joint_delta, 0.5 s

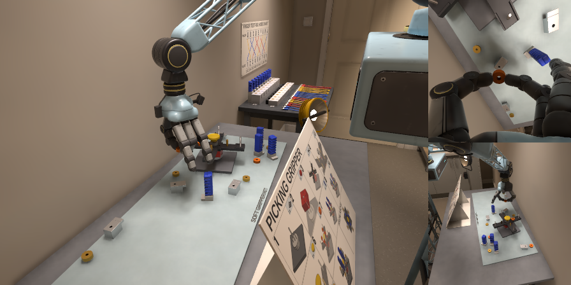R joints 54 76 60 117 -91 56 -100, 617 -60 144, 1 1 -100, -94 35 -1, 19, tips 0 -24 158, 30 101 173, 0 19 160, -30 102 173. Torso joints 693. Camera 173 515 505, 44 -79 -43, -88 -47 -4

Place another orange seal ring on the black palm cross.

R608483484502513482240485t500503499i500499500m500495498r500500500
